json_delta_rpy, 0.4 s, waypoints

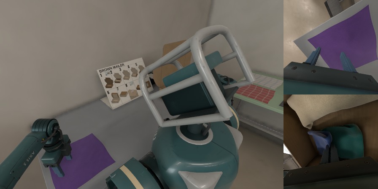R 386 -577 46, -1 47 -88, -4 -88 -47, 3. L 379 319 81, -1 -1 -100, 76 -65 0, 63. Base. Camera -99 308 624, 65 -56 -52, -66 -75 -2

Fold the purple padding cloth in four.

{"right": {"position": {"x": -0.4, "y": 0.0, "z": 0.0}, "rotation": {"roll": -0.2, "pitch": 0.0, "yaw": -0.1}, "grip": 0.05}, "left": {"position": {"x": 8.2, "y": 8.2, "z": -0.1}, "rotation": {"roll": 0.0, "pitch": 0.1, "yaw": 7.2}, "grip": 0.55}, "base": {"forward": 0.3, "left": 0.4, "turn_left": 0.0}}
